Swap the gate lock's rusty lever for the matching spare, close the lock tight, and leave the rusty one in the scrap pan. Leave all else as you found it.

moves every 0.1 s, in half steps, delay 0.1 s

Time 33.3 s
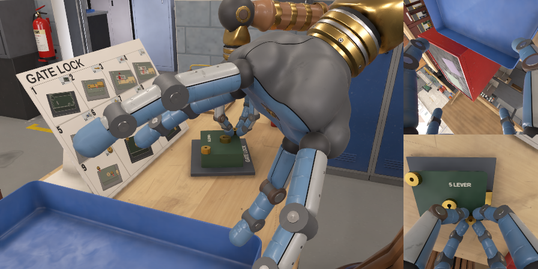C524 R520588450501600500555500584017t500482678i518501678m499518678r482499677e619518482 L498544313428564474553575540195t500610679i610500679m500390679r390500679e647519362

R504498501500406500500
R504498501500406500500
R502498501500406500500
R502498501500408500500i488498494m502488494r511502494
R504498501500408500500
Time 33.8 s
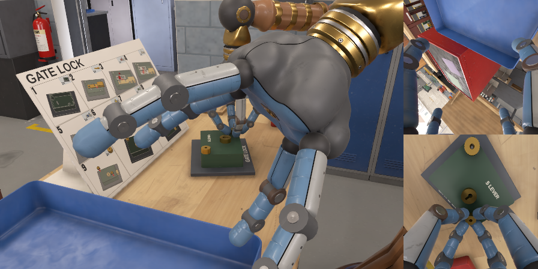C524 R520588450500600501468500595017t500482678i518501677m499518678r482499677e619518483 L498544313428564474553575540195t500610679i610500679m500390679r390500679e647519361

R504498501500406500500
R502498501500406500500e492498512
R502498501500406500500
R503498503500406500500
R502498501500408500500
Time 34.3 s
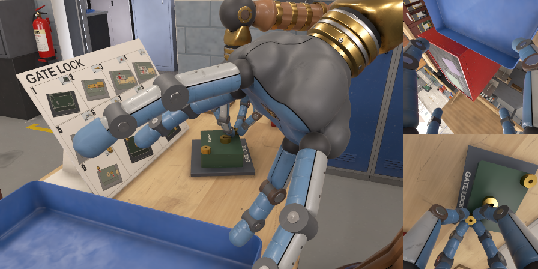C524 R521588450500600501406499534017t500482678i518501678m500518678r482500677e619518484 L498544313428564474553575540195t500610679i610500679m500390679r390500679e647519361

R502498501500408500500t500507496i488497493m502487493r511502494
R501498503500406500500
R502498501501406498500
R504498501501408498500
R504498501500408500500
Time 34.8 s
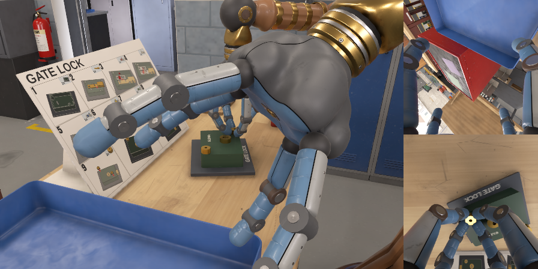C524 R520588450500600501415500447017t500482678i518500677m500518678r482500677e619518485 L498544313428564474553575540195t500610679i610500679m500390679r390500679e647519361

R504498501500406500500e493498515
R504498501500404500500
R501498503500402500500
R501498503500402500500
R502498501500402500500
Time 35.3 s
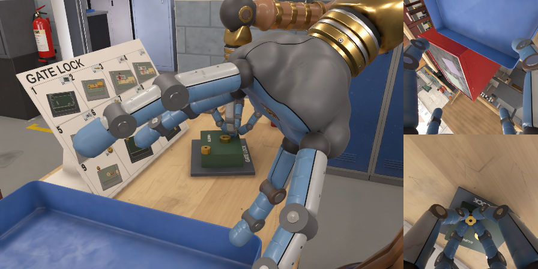C524 R521588450500600500491500400017t500482678i518500677m500518678r482500677e618518488 L498544313428564474553575540195t500610679i610500679m500390679r390500679e647519361

R502498501500402500500e489496521
R501498503500404500500
R501498503500402500500
R502498501500400500500
R502496501498398499500e479490537
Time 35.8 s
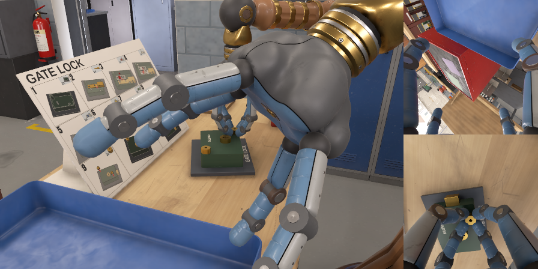C524 R521588450500600500575500434017t500482678i518500677m500518678r482500677e615517494 L498544313428564474553575540195t500610679i610500679m500390679r390500679e647519361

R501498503498396499500
R501498503500408500500
R504498501500448500500
hold
R502498501
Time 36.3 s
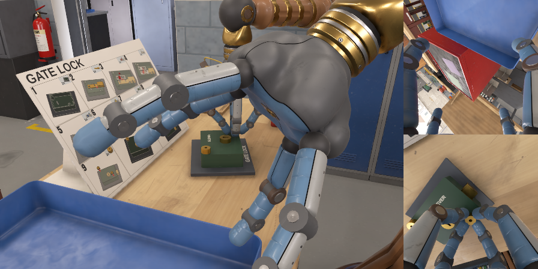C524 R521588450500600500600500501017t500481678i518500677m500518678r482500677e611514501 L498544313428564474553575540195t500610679i610500679m500390679r390500679e647519361

R502498501500500500500t500508496m502489494
hold
Rt500505497i492499496m502492496r507501496
R502496501t500501499i498500499m500498499r502500499
R502494501t500499500i501500500m500501500r499500500
R502494501t500499500i501500500m500501500r499500500
R502492501499514502500t500498500i502500500m500502500r498500500
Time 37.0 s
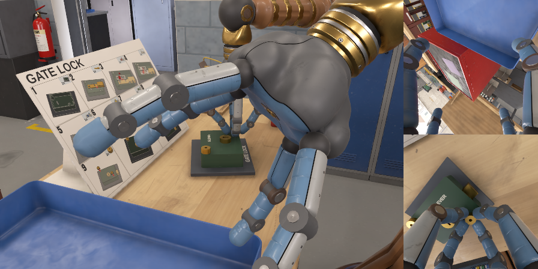C524 R521588450500600500600500501020t500480678i520500678m500519678r480500678e611514501 L498544313428564474553575540195t500610679i610500679m500390679r390500679e647519361

R502492501499554502500t500498500r498500500
R504494501500590500500t500497500i503500500m500503499r497500500
R504496499500604500500r498500500
R502498501500604500500t500498500i503500500m500503500r498500500
R502500501500600500500t500498501m500503501r498500501
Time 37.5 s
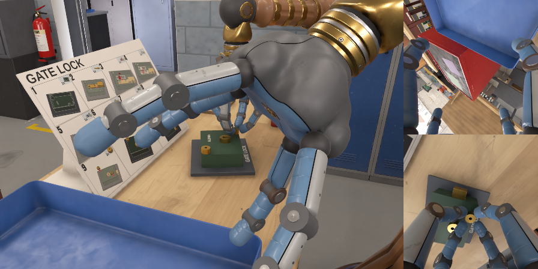C524 R521586450500600499578500437027t500477678i523500678m500523678r477500678e616517492 L498544313428564474553575540195t500610679i610500679m500390679r390500679e647519361

R502500501500598500500i502500501r498500501
R504500501502598501500t500499500r498500501
R503498503502596501500
R502498501500596500500i501500500
R502500501500598500500
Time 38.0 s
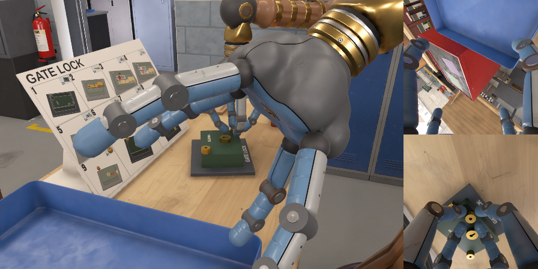C524 R521586450499600500495500400031t500475679i525500679m500525678r475500679e618518487 L498544313428564474553575540195t500610679i610500679m500390679r390500679e646519361

R502500501500598500500
R502498501500594500500
R502498501500594500500
R502498501500594500500e496498501
R502500501500592500500
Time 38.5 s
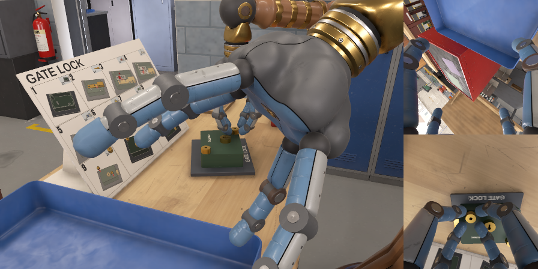C524 R521586449500600500417500444031t500475679i526500679m500525678r475500679e619518485 L498544313428564474553575540195t500610679i610500679m500390679r390500679e647519361

R501500503500592500500
R502498501499594502500
R502498501499594502500
R504498501500592500500
R504498501500592500500
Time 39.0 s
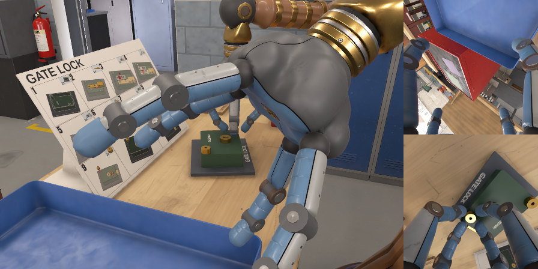C524 R520586450500600501405500530031t500475679i526500679m500525678r475500679e619518484 L498544313428564474553575540195t500610679i610500679m500390679r390500679e647519361

R502500501500594500500
R502500501500594500500
R501498503500592500500
R502498501499592502500
R502498501499594502500
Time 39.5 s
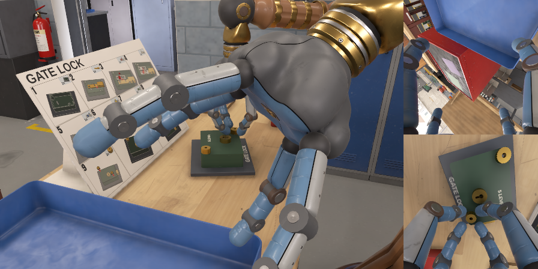C524 R521586450501600500464500593031t500475679i526500679m500525678r475500679e619518482 L498544313428564474553575540195t500610679i610500679m500390679r390500679e647519361

R502500501500594500500
R501502503500592500500
R502504501500592500500i499500500m500499500r501500500
R502504501500594500500t500503499i494500498m500495498r506500498
R502504501500590500500t500502500i497500500m500498500r502500500e499500504
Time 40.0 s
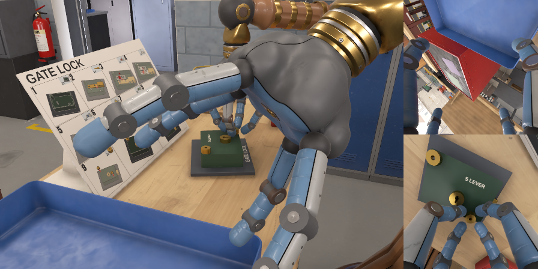C524 R521587450501600500543500590031t500475679i526500679m500525678r475500679e619518481 L498544313428564474553575540195t500610679i610500679m500390679r390500679e647519361

R504502501500560500500t500504501i496500501m500497501r504500501
R503500503502524501500t500503501i497500501m500498501r503500501
Rt500504500i496500500m500496500r504500500
Rt500504498i494500497m500495497r506500497
Rt500507496i490500494m500490495r510500494
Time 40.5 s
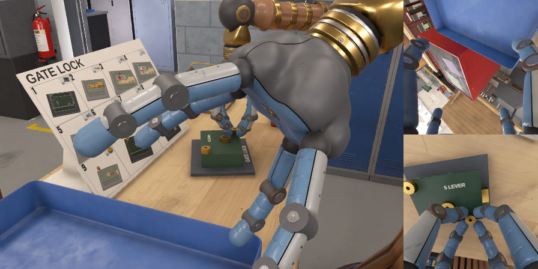C524 R521588450501600500578499562020t500480679i520500679m500520679r481500679e620518481 L498544313428564474553575540195t500610679i610500679m500390679r390500679e647519361

R502498501498496499500t500510495i485500492m500486493r515500492
R502498501498468499500t500509495
R502498501499430502500m500488494r513500493
R502498501499410502500
R502498501500406500500i487499493
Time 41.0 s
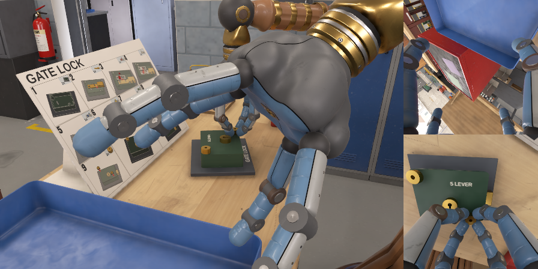C524 R521588450500600500552500586017t500482678i518500678m500518678r482500678e620518482 L498544313428564474553575540195t500610679i610500679m500390679r390500679e647519362

R502498501500406500500
R502498501500406500500
R502498501500406500500
R504498501500408500500
R504498501500408500500e494498511
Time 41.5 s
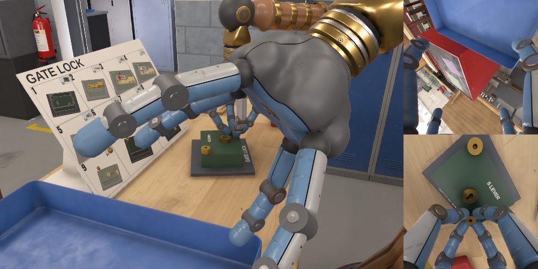C524 R520588450500600501465500594017t500482678i518500678m499518678r482499678e619518482 L498544313428564474553575540195t500610679i610500679m500390679r390500679e647519362

R502498501500406500500
R502498501500406500500
R504498501498406499500
R504498501498406499500
R502498501500408500500
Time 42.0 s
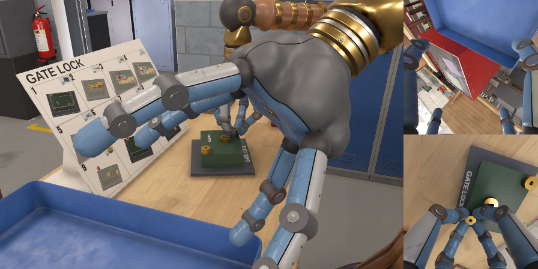C524 R520588450500600500405500530017t500482678i518500678m500518678r482500678e619518484 L498544313428564474553575540195t500610679i610500679m500390679r390500679e647519361

R504498501500408500500t500508496i487498493m501488493r513501493
R504498501500406500500
R504498501500406500500
R504498501500406500500e491498514
R502498501500406500500
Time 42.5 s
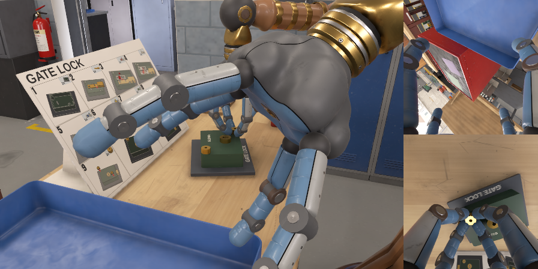C524 R521588450500600500417500444017t500482678i518500678m500518677r482500678e619518485 L498544313428564474553575540195t500610679i610500679m500390679r390500679e647519361

R502498501500408500500
R502498501500408500500
R503498503500406500500
R504498501500404500500
R502498501500404500500
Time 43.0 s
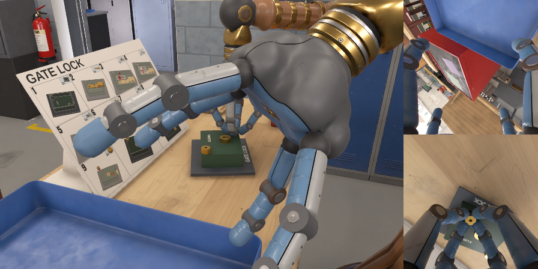C524 R521588450500600500483500401017t500482678i518499678m500517677r482500678e618518487 L498544313428564474553575540195t500610679i610500679m500390679r390500679e647519361

R502498501500404500500e489496521
R503498503499402502500
R503498503499400502500i487500493r513499493
R502498501500400500500e482492530
R501498503500398500500
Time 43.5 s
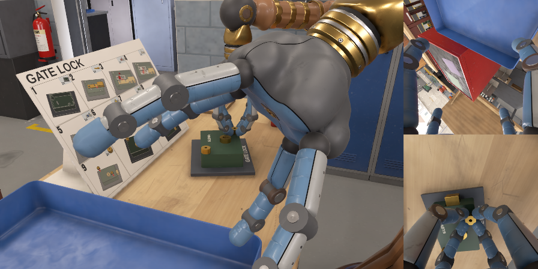C524 R521588449500600500577500436017t500482678i518500678m500517677r482500678e616517493 L498544313428564474553575540195t500610679i610500679m500390679r390500679e647519361

R501498503500396500500
R502498501500412500500
R503498503500452500500
hold
R502498501
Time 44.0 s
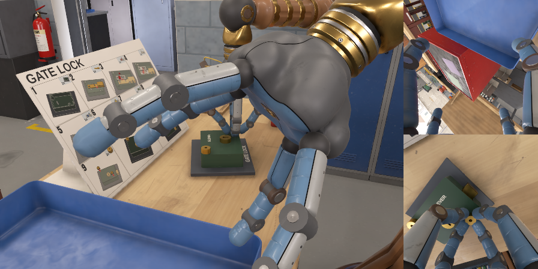C524 R521588450500600500600500502017t500482678i518500678m500517677r482499678e612515499 L498544313428564474553575540195t500610679i610500679m500390679r390500679e647519361

hold
R502496501
R502486501
R503478503500508500500
R504478506500528500500
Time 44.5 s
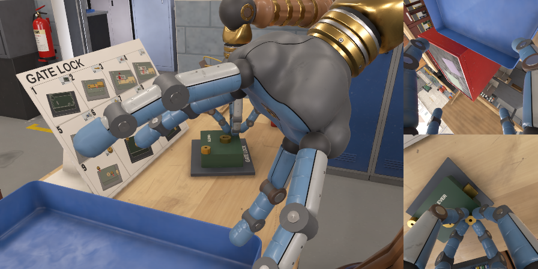C524 R520586450500600500600500500017t500482678i518500678m500517677r482499678e613515499 L498544313428564474553575540195t500610679i610500679m500390679r390500679e647519361

R507486511500550500500
R513496523500572500500
R518504535500588500500
R521508543500594500500
R523510546502596501500
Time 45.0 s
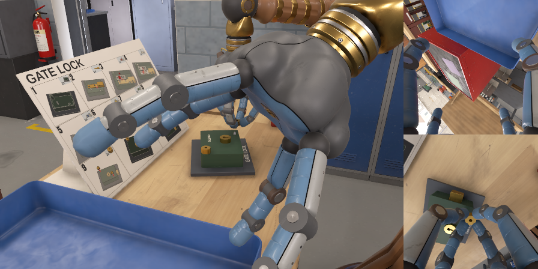C524 R523584456500600499581499442016t500482678i518500678m500517677r482499678e624519488 L498544313428564474553575540195t500610679i610500679m500390679r390500679e647519362

R523512546502598501500
R520512547503598499500
R520510547503598499500
R520510547502598501500
R523512546502598501500e522500461
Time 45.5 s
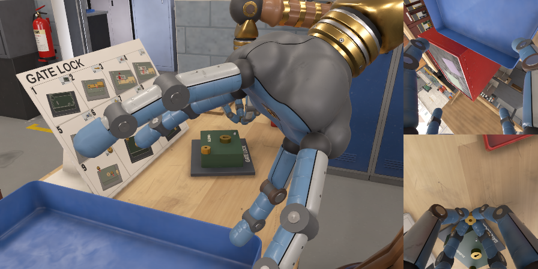C524 R528588468500600499500499400016t500482678i518500678m500517677r482499678e634520476 L498544313428564474553575540195t500610679i610500679m500390679r390500679e646519361

R521514543501596498500e515498463
R517518537500596500500e508498469
R513522530502594501500e506498477
R511526518503584499500e501498484
R507526511501566498500e498498489
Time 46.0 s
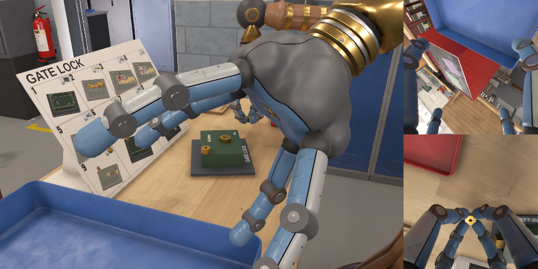C524 R533593478500600500421500439016t500482678i518500678m500517677r482499678e636519467 L498544313428564474553575540195t500610679i610500679m500390679r390500679e646519361

R504522506500544500500e498500493
R504520501502524501500
R502520501
R502516501
hold
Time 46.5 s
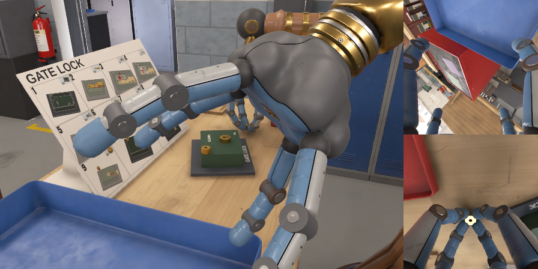C524 R533599479500600501406501465016t500482678i518500678m500517677r482499678e636519466 L498544313428564474553575540195t500610679i610500679m500390679r390500679e646519361

hold
hold
hold
Rt500505497i492500496m500493497r508499496
Rt500501499i499500499m500499499r501500499
Rt500499500i501500500m500501500r499500500
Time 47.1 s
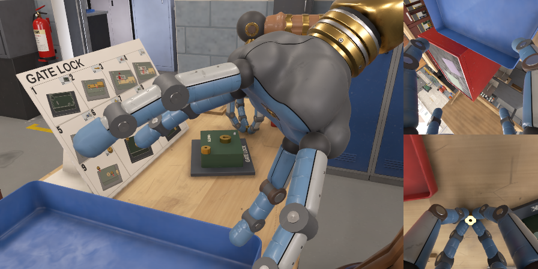C524 R533600479500600501407500464018t500481678i519500678m500518678r482499678e636519466 L498544313428564474553575540195t500610679i610500679m500390679r390500679e646519361

Rt500499500i501500500m500501500r499500500
Rt500498500i502500500m500502500r498500500
Rt500498500i502500500m500502500r498500500
Rt500495500i505500500m500505500r495500500
R502498501m500505501r495500500
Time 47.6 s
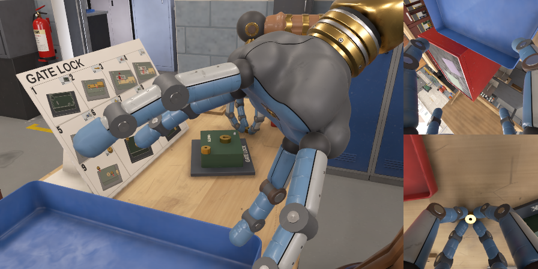C524 R533600479500600501407500464025t500477678i522500678m500521678r478499678e636519466 L498544313428564474553575540195t500610679i610500679m500390679r390500679e646519361

Ri504500500m500504501
R502490501m500503501
R502478501
R502466501500514500500
R501456496500536500500
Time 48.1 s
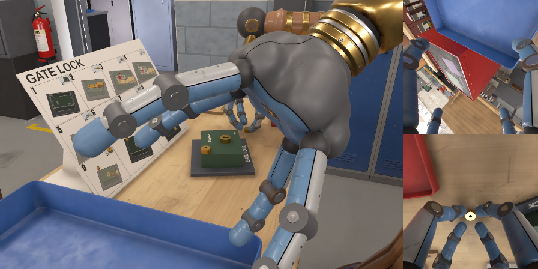C524 R533595479500600501405500468032t500474678i526500678m500526679r475499678e636519465 L498544313428564474553575540195t500610679i610500679m500390679r390500679e646519361

R494450485500556500500e491498490
R485452470498572499500e482498496
R479460463500576500500e477498499
R475476460500564500500e477498507
R478490459499552502500e477496488
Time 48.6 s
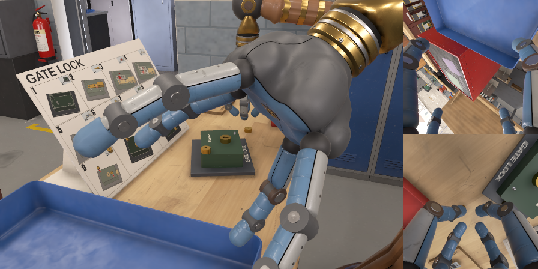C524 R528584471500600501404500529032t500474678i526500678m500526679r475499678e632518464 L498544313428564474552575540195t500610679i610500679m500390679r390500679e646519361

R480496459499546502500
R474494451499550502500
R466492438500564500500
R460490425500576500500e452454387
R454490417501586503500e449446390
